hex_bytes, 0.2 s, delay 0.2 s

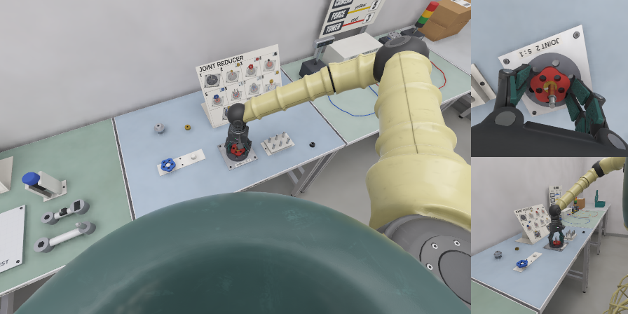R 12 825 531, 1 100 0, -98 1 20, 77. Base. Head -12 60. Camera 859, 0 86 51, 100 0 0

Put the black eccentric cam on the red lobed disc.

8017FA6BE80080080050A800800800800800
